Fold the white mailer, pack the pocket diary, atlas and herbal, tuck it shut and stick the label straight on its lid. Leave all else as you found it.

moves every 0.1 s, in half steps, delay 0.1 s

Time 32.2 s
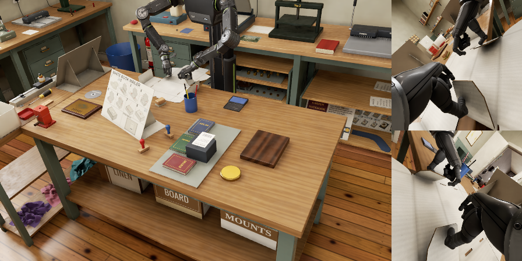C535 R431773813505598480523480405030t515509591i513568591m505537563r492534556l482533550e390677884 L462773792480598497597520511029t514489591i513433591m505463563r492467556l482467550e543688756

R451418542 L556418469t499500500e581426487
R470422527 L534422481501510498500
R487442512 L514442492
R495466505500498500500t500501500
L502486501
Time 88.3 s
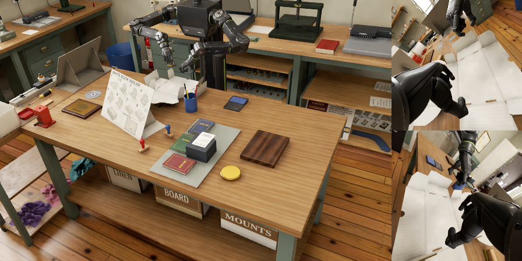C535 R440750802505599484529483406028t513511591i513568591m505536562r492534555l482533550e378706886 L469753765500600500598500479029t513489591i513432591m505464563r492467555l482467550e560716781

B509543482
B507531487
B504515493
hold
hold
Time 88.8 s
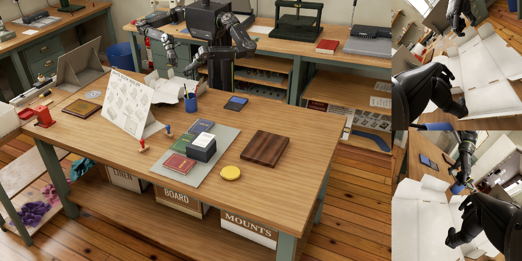C535 R446750794504599483525483405028t513511591i513568591m505536562r492534555l482533550e387706881 L472753755500600500597500475029t513489591i513432591m505464563r492467555l482467550e565716768

hold
hold
hold
hold
hold
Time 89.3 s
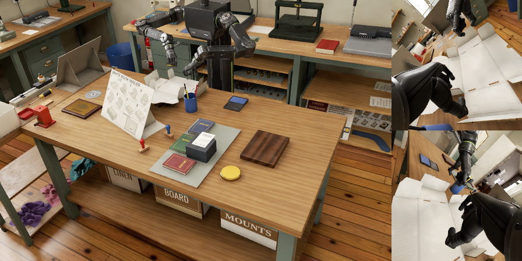C535 R445750795504599483525483405028t513511591i513568591m505536562r492534555l482533550e387706881 L472753756500600500597500475029t513489591i513432591m505464563r492467555l482467550e565716768

hold
R499498504
hold
hold
R490528503504492501500 L514516521496496501500
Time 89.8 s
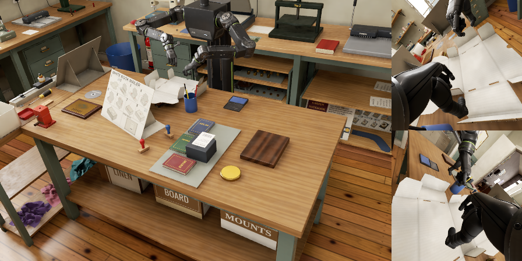C535 R445750795504598483525483405028t513511591i513568591m505536562r492534555l482533550e387706881 L472753756500600500597500475029t513489591i513432591m505464563r492467555l482467550e565716768

R479558506509484504500 L526534543495490503500
R467594507514474507500 L542558567493486506500
R458616507517468508500 L553572583494484510500
R454630506519466509500 L562578593500486515500
R454630506519466508500e512514474 L562580595505488517500
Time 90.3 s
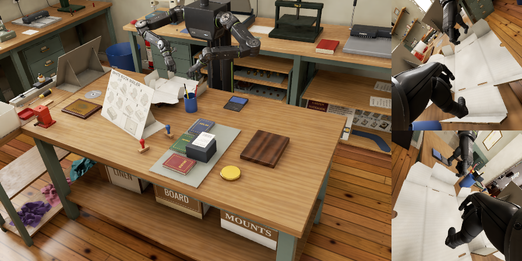C535 R439767796503600493541493409028t513511591i513568591m505536562r492534555l482533550e387708880 L479763767496600496599503483029t513489591i513432591m505464563r492467555l482467550e577716773

R464614505514474507500e513514472 L555570585509492518500
R476592504509484504500 L545556569510494516500
R488564503 L530536544509498510500
R495542503 L513518526505498505500
R499522504 L482500519503492503500
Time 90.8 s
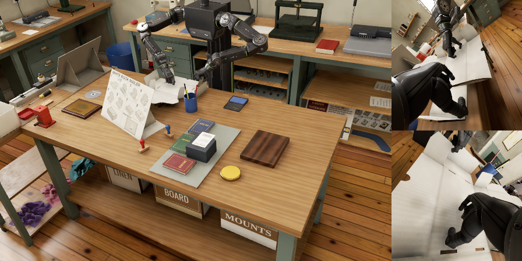C535 R434785797501600500552500414028t513511591i513568591m505536562r492534555l482533550e389712876 L487774779487599501598514488029t513489591i513432591m505464563r492467555l482467550e587714779

Rt499500500 L456488522501484504500
L433482530501476504500
L422482535500470506500
L419492540500466508500
L421504539499464511500
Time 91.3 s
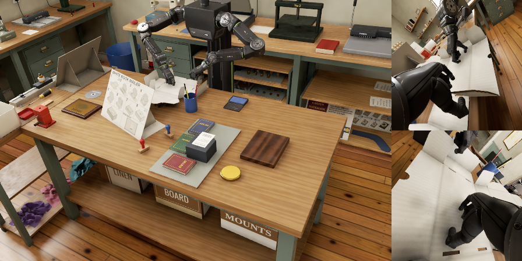C535 R434785797500600500551500414028t513511591i513568591m505536562r492534555l482533550e390712876 L476771785484599500599516502029t513489591i513432591m505464563r492467555l482467550e580724779

Ri500499501 L431528537497464513500t499500500
Rt499499500 L440548532497468513500
L455564526499476511500
L468566519498484507500t500499499
R499510502500498500500 L481550513
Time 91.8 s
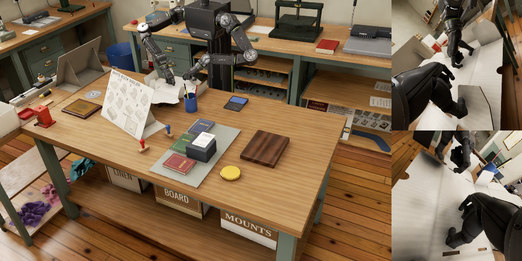C535 R434785797500600500551500414028t513511590i513568591m505536562r492534555l482533550e390712876 L465780791477597495595523521029t512489591i513432591m505464563r492467555l482467550e571742786

hold
Lt501500500
L498506501t502501500
Ri500500502 L505484495501502498500t503502500
L515458488501506498500
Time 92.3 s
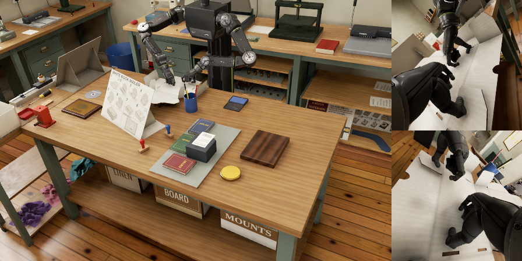C535 R434785797500600500552500415028t513511590i513567591m505536562r492534555l482533550e390712876 L464782792477597494595523522028t512488590i513432591m505464563r492467555l482467550e570744787

L536434478500518494500t503502500
L556422469502530491500
L570420461502532491500t501501500
L572420458502528491500t499500500
L555420467
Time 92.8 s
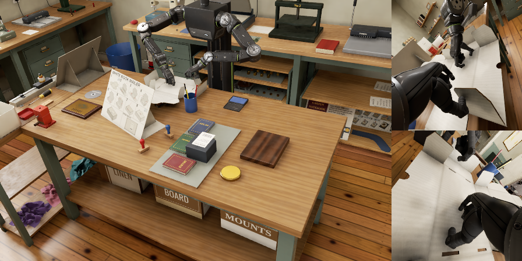C535 R434785797500600500552500415028t513511590i513567591m505536562r492534555l482533550e390712876 L474769786481598498598519507029t514489591i513432591m505464563r492467555l482467550e579725779

L534422481501510498500
Ri499501501 L516442492
hold
hold
hold
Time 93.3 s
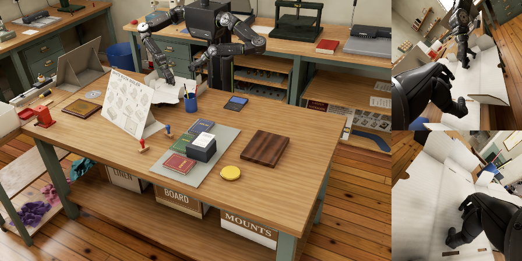C535 R434785797500600500552500415028t513511590i513567591m505536562r492534555l482533550e390712876 L479759783482598499598518503029t513489590i513432591m505464563r492467555l482467550e584716777

hold
Ri499501502
Rt498500500
hold
L498500501
L496500499
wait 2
Ri499502501
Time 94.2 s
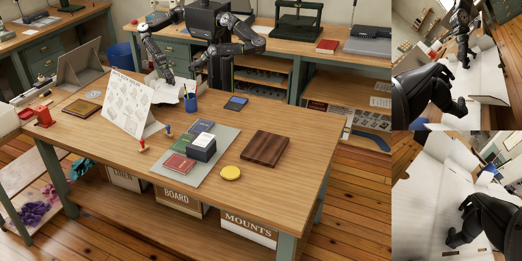C535 R434785797500600500552500415028t513511590i513568591m505536562r492534555l482533550e390712876 L479759783482598500598518503029t513489590i513432591m505464563r492467555l482467550e583716777

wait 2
R502500501i499502502
R508488498
R518472491
R531456484t501500500
R537450482i500499499
R533454483
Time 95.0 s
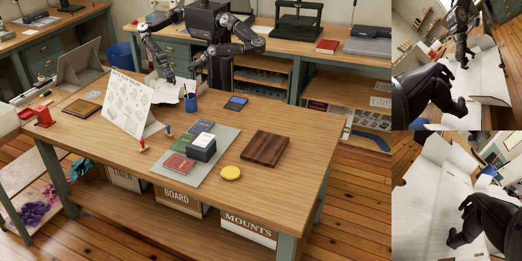C535 R438780794500600500552500415029t512511590i513569593m505536562r492534555l482533550e390710874 L478759782482598500598518503029t513489590i513432591m505464563r492467555l482467550e583716777

R522470490t501500500
R511484495
Ri500500499
hold
hold
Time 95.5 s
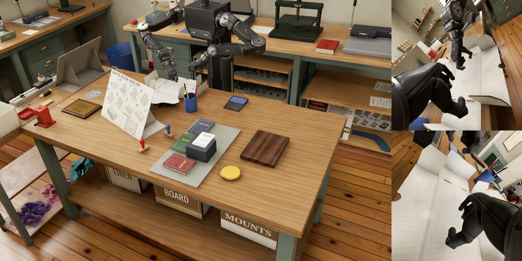C535 R441777793500600500552500415028t513511590i513568591m505536562r492534555l482533550e391709872 L478759782482598500598518503029t513489590i513432591m505464563r492467555l482467550e583716777

hold
Lt500501503i500498504m500500503r500500501
Lt503507510i501491511m499499517r500501512l501502505
Lt500514513i502483513m498481535r499491533l500500521
Lt498518510i503482508m498454538r496462545l497481538
Lt499514504i504490502m499454525r498443533l493451533
Lt499508500i503497500m500468508r499456515l494447515
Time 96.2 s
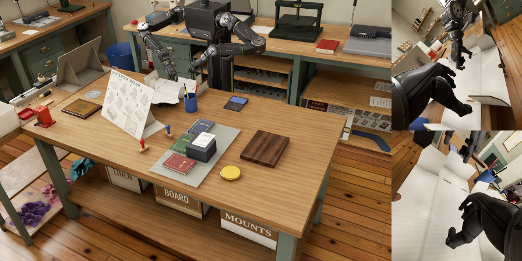C535 R440777793500600500552500415028t513511590i513568591m505536562r492534555l482533550e391709872 L478759782482598500598518503076t513507604i516411604m503427606r489436602l480450589e583716777

Lm500483500r501476500l496466499
Li501499500r500491499l500486495
Lr500495499l500494497
Rt501499503i500502505m500500504r500500501
Rt503493509i501509511m499503517r500499512l501498505
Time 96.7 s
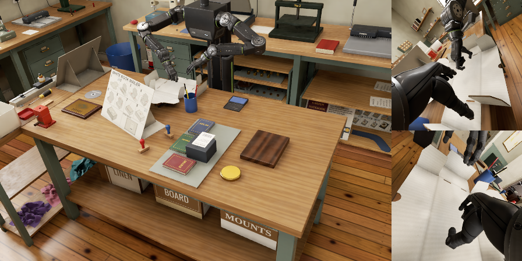C535 R440777793500600500552500415029t513511591i513569592m505536563r492534555l482533550e391709872 L478759782482598500598518503081t513510603i518411604m503410606r489410602l476413586e583716777

Rt500486513i502516513m498520536r499509533l501500521
Rt498482510i503517508m498546538r497537545l498520538
Rt499486504i504510502m499545525r498552535l493549533
Rt499492500i503504500m500533508r499544515l493551516
Rm500516500r500523501l496537498
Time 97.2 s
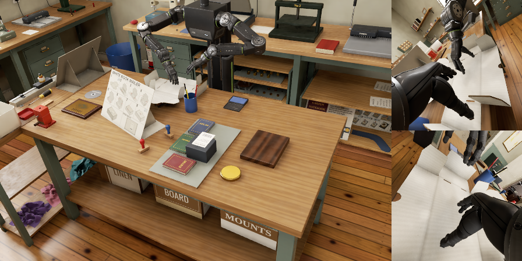C535 R440777793500600500552500415080t513491604i517587605m503582606r489579604l477572592e391709872 L478759782482598500598518503081t513510603i518411604m503410606r489410602l476412586e583716777

Rr500511498l500513495
Rl500506497
R501498502500502500500r500504499l500503498 L498500501499502498500t500494501i500503501m500503500r500503500l500502501
R502498499500506500500 L485504481499510498500t500488501i500508501m500509500r500508500l500506503
R505496497498512501500 L467508459499522496500t500485501i500512501m500512500r500512500l500508504
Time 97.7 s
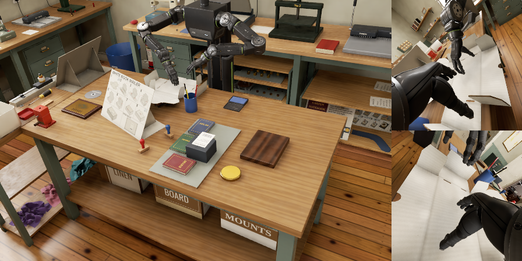C535 R440777793500600500551500414080t513490603i517589604m503589606r489590602l476586587e391709872 L478759782483599500599517502078t513505604i518415606m503414606r489413602l476415587e583716777

R507496494498518501500 L445508432498534494500t500488500m500511500r500511500
R508496490500524500500 L427502412498544494500t500489500m500511500r500511500l501506503
R509494487500528500500 L418490400497550495500t500488500i500506499m500512500r500511500l501509502
R511494487500532500500 L417482396497552495500t500493500i500509500m500512500r500511500l500513502
R512492489500530500500 L426486389497552495500t500495500i500510500m500505500r500505500l500512501
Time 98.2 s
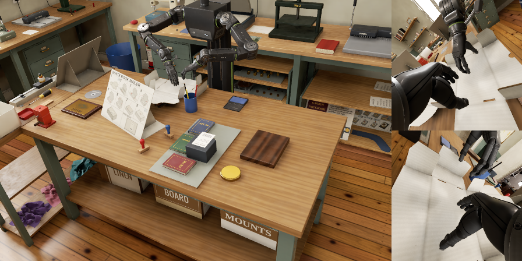C535 R442776790500600500537500407080t513490603i517589604m503589606r489590602l477585587e392711871 L465760765488599503596512475043t513486605i518429606m503432606r489431602l477429592e565722770

R512494491500528500500 L440494388497552495500t500497500i500509500m500505500r500505500l500504500
R508494492498524501500 L457506400497546495500t500491499i500502499m500503499r500504500l500503500e377492479
R506496492498518501500 L474512418497536497500t499500500i500503500r500502500l500501500e400482483
R503496497498512501500e504500493 L488512447498522499500t500496499i500504499m500503499r500502500e435482488
L497506472t500503500i500502500m500501500
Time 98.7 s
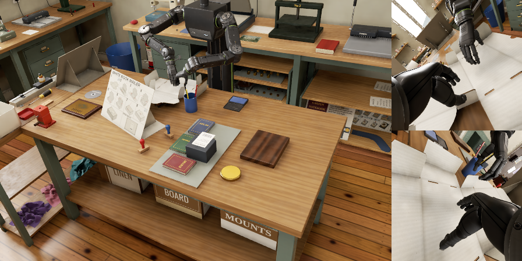C535 R443775788500600500522500403080t513490603i517589604m503589606r489590602l477585587e393714869 L456760746492600506585509448032t512482604i518438605m503438605r489436602l477435592e543721766

R502498501500502500500
hold
Li500499500m500499500
hold
hold
hold
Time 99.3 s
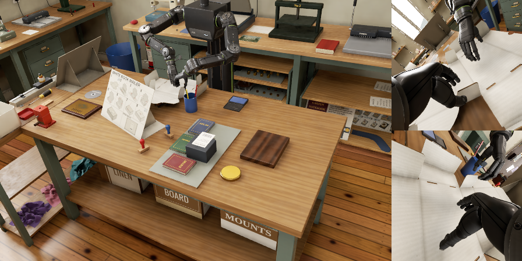C535 R444775788500600500522500402080t513490603i517589604m503589606r489590602l477585587e393713869 L456761745492600505584509447033t513483604i518438605m503437605r490437602l477435592e541720766

L501498504
L503498505
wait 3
L501498502
hold
hold
R501512504 L499512504
R501526504 L497524505
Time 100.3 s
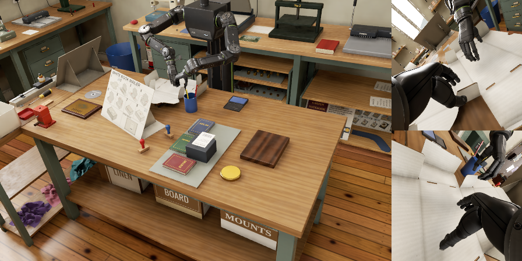C535 R444775788500600500522500402080t513490603i517589604m503589606r489590602l477585587e393714869 L456761745492600505584509447034t513483604i518438605m503437605r490437602l477435592e542720766

R501538504 L498536507
R501540504 L496538507
R501528502 L498530507
R501516502
hold
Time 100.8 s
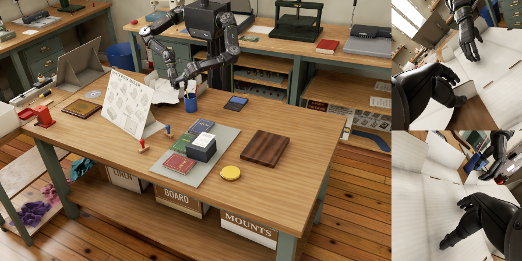C535 R444782788500600500522500402080t513490603i517589604m503589606r489590602l477585587e395717869 L456767745492600505584509447034t513483604i518438605m503437605r490437602l477435592e541723767

hold
hold
R501504502 Lt500498500i500502500m500502500r500503500l500501500
R501506502m501501500 Lt500496500i500505500m500504500r500506500l500504500
R501508502 Lt500496500m500504500
R501510502 Lt500496500i500505500m500504500r500506500l500504500
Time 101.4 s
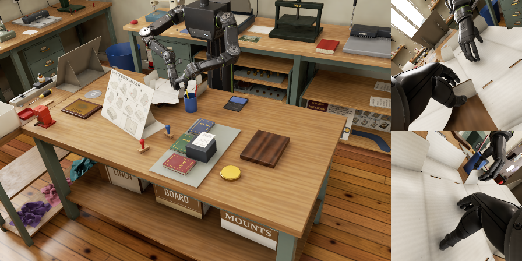C535 R444782788500600499521499402080t513490603i517589604m503589605r489590602l477585587e395718869 L456768746492600505584509447028t513481604i518441605m503440605r490441602l477437592e541723767

R501512502 Lt500496500i500505500m500504500r500506500l500504500
R501514502 Li500505500m500504500r500506500l500505500
R501516504 Lt500496500i500505500m500504500r500506500l500505500
R501518504 Li500505500m500504500r500506500l500506500
R501520504m500502501 Lt500496500i500505500m500504500r500506500l500506500
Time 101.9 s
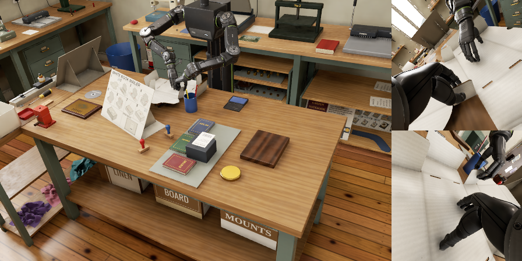C535 R444782788500600498521498402080t513490603i517589604m503589604r489590602l477585587e395719870 L456767746492600505584509447017t513476604i518448605m503446605r489450603l477444592e540723767

R501522502 Lt500496500i500505500m500504500r500506500l500506500
R501524502 Lt500496500i500505500m500504500r500505499l500506500
R501526502 L500500500t500496500i500505500m500505500l501506500
L503500512496500501500t500496500i500505500m500505500l501506500
Rm501502502 L507500525493500504500t500501500m500505500
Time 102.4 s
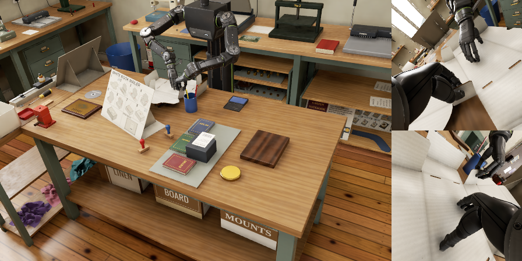C535 R444782788500600497521497402080t512489603i517589604m503589604r489590602l477585587e395719870 L456767746492600505584509447005t513471605i518455606m503452605r489457602l477453592e541723767

Rm501503502 L510502537489500507500t500501500m500505500
R501526504 L511504541487500507500t501492498i500505498m500501499l500504499
L511506541487500507500t502478492i499511495m500503498r501502499
Rm501504503 L513512540487500507500t504467484i498516492m501505496r501503499
Rt501502501 L513516540488500509500t506466481i498518490m501506496r501504498l501502499
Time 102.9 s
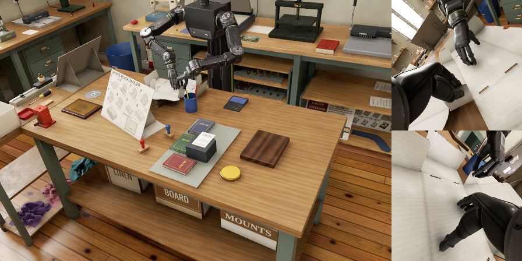C535 R444782788500600497521497402080t512488603i517589604m503589604r489590602l477585587e395719870 L457768753488599496584508446000t512469604i518459605m503457604r490458602l476458592e549725768

L514520538488500509500i497519490
L517526535488500509500t506468482m500506497
Rt501502501 L518530530488502509500i498521489r500502499l501502499
Rm500505501 L520536528488500509500
L517540525488500509500
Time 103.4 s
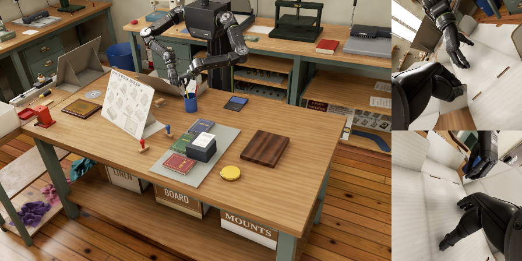C535 R444782788500600496521496402080t513489603i517589604m503589606r489590602l477585587e395719870 L460771759482597486583508445000t511467604i518457606m504458603r490459601l477459591e557726770

L516544521487500507500
Rm501505500 L513546517489500507500t507470483i498523487l500501500
L509538510
hold
R500528500
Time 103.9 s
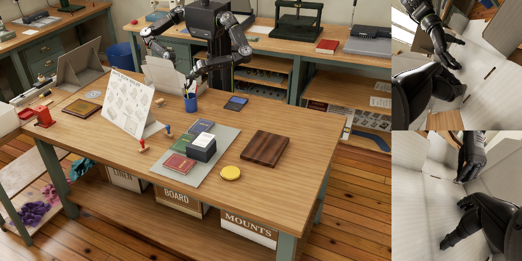C535 R444782788500600496521496402080t512490603i517589604m503590605r489590602l477586587e395719870 L463777763476595478583508444000t512466603i517456606m504457603r490459601l478459591e562728772

hold
L499510498502502499500
hold
hold
hold
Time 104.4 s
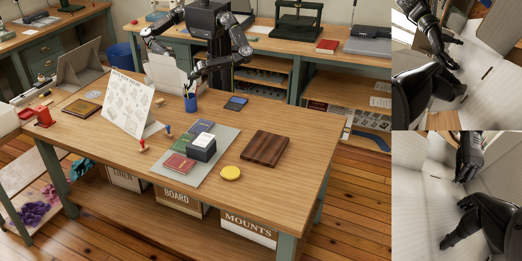C535 R444782788500600496521496402080t512489603i517589604m503589605r489590602l477586587e395719870 L463778763475594478582508444000t512466603i518456606m504457603r490459601l478459591e562728773

R501518502t502502501
R500508500m501505501 L499510496t506471484i498525486
R500496500508500500500
R500480500 L499512496
R502454499t501500500
R502428499t500499500m500499499e488452493 L502510499
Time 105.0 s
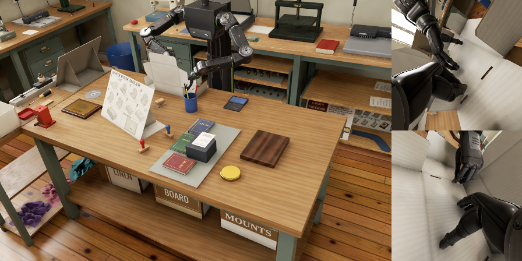C535 R443781788500600499521499402080t514491604i517589604m504594606r489590602l477586587e394717869 L462779763475594478582508444000t513466603i517456606m504457603r490459601l478459591e562729773

R502420501t499498499m499496499 L502508501
R501428504
R501450502
Rm500499500
hold
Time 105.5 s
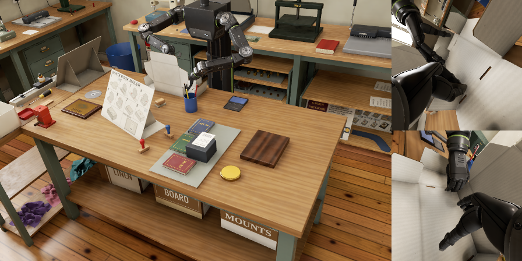C535 R444768788500600500521500402080t513489603i517589604m503590605r489590602l476586587e392710869 L462779763475594478582508444000t513466603i517456606m504457603r490459601l477459591e563729773

R501498502
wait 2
Rm500499500 Lt505472485i498526486r500501500l501501500
Ri499500500m500487500r500494501l501500500
Ri497500500m500460488r500467497l502484505
Ri496500500m501453471r502447475l505457498
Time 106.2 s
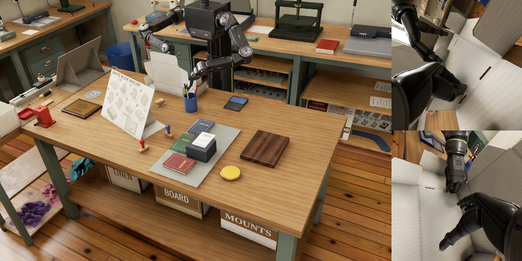C535 R444767788500600500521500402080t513489603i517589604m503582605r489586603l477586587e392710869 L462779763475594478582508444000t513466603i517456606m504457603r490459601l478460592e563729773

Rm502464460r502454457l506448476
Ri498500500m502484469r502477458l504464460
Rr501496476l502488466
Rm500499495l500500486 L500506500
Rl500501496
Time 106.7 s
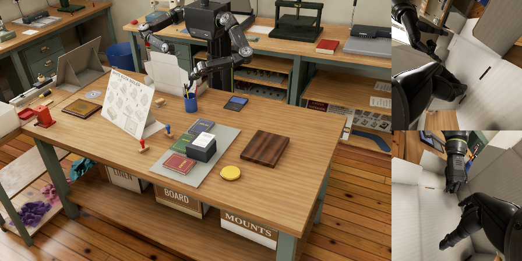C535 R444767788500600500521500402060t513490603i513589604m505537564r491534557l482532553e392710869 L463779763475594478582508444000t513466603i517456606m504457603r490459601l478460592e563729773

R504490509498500501500t500509500i500495501m500500499r500500499l500500498
R514472521496498499500t500513497i500490499
R527448539491496496500t500516490i500489496
R539428554486492495500t500513488i500488489
R554424564482490494500i500489488
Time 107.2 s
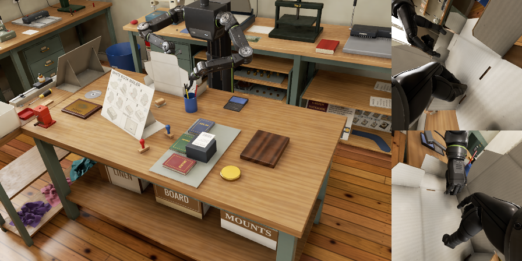C535 R446763791501600497522497403039t513505598i513577602m505537562r492534556l482533550e390708872 L463779763475594478582508444000t513466603i517456606m504457603r490459601l478460592e563729773

R572434568478486493500t499504499i500494499m500500499r500500499l501500499e485496531 Lt504472485r500502499l500501499
R588466562475484492500t499499499i499501498m499500500r500500499l501500500
R599506548475484490500t500501499i500501499m499500500 L500506500
R599548532477486490500t500508498i501490495m500500499r500500499l500501499
R592576519479488491500t500500499i500500498m501500500r500500501l500501500
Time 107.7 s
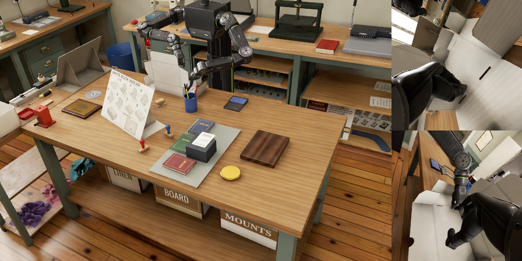C535 R462755802506598482531481407030t513510592i513570594m504537562r492534555l482533550e391714875 L463779763476594478582508444000t513466603i517456606m504458603r489459601l478460591e563729773

R581594510481488492500t500501500i500499500
R573604504482490494500t500498499i500503499m500500501r500500501l500500501e549602504
R561600503484492496500t500499499
R550586501489494497500 Lt504473486i497526485
R535564501493496496500
